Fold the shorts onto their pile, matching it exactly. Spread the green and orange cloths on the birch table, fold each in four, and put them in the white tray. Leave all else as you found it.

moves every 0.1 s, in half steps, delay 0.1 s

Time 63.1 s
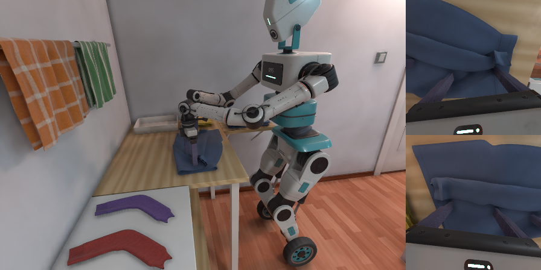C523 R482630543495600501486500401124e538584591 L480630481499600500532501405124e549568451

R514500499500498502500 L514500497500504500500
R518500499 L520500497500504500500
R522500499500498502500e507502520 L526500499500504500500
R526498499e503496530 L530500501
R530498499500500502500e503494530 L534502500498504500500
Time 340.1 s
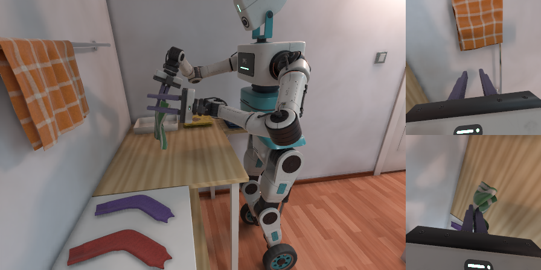C523 R443568500458590486585544529004e488540575 L446545448401483500517401503036e555554386

hold
hold
hold
hold
hold
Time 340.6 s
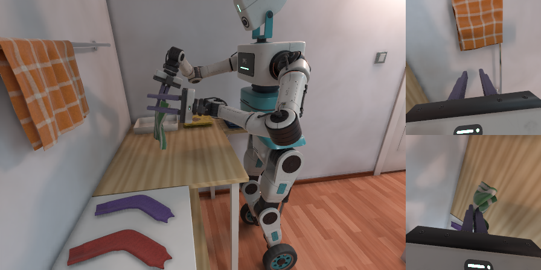C523 R443568500458590486585544529004e488540575 L446545448401483500517401503036e555554386

hold
hold
hold
hold
hold
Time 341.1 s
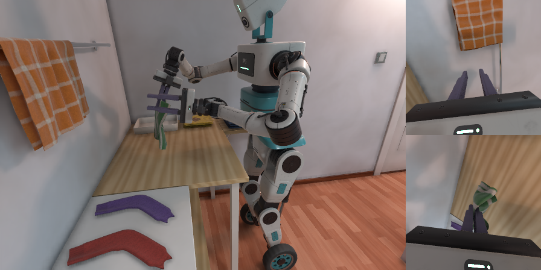C523 R443568500458590486585544529004e488540575 L446545448401483500517401503036e555554386

hold
hold
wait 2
R495498514
R489496531500502500500
R486496539500504502500
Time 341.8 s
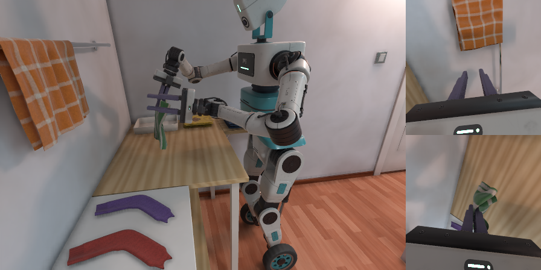C523 R442568501458590486585544529004e488540576 L446545447401483500517401503036e555554386

R486496541
R484496543500502502500
R482496545500504500500
R480496547500504500500
R480496549500504502500
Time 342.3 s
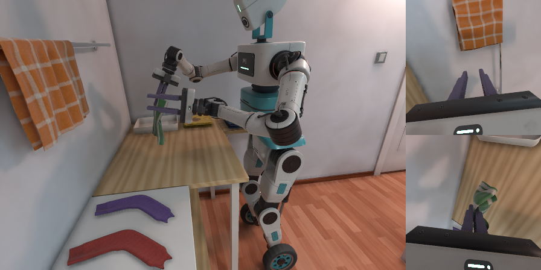C523 R438567513457589487585545526004e489540585 L446545448401483500517401503036e555554386

R480494549500504502500
R478494551500504502500
R477496555500504502500
R477496555502504502500
R475496555500504502500
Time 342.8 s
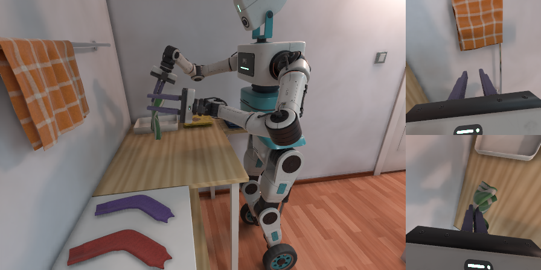C523 R432565527455588488585547523004e492540595 L446545448401483500517401503036e555554386

R475496557500506502500
R475496559500506502500
R473496559500504504500
R473498559500504504500
R473498559500504502500
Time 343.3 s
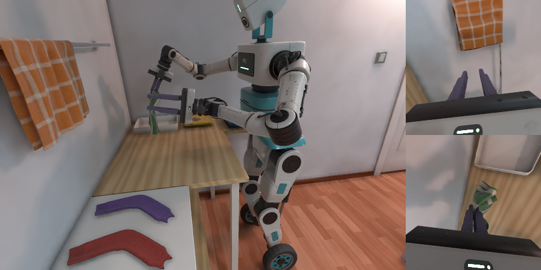C523 R424564543452587491585549519004e496539604 L446545448401483500517401503036e555554386

R473498557500504502500
R471498559500506502500
R471498559502506502500
R471500561502504502500
R471500559502504502500
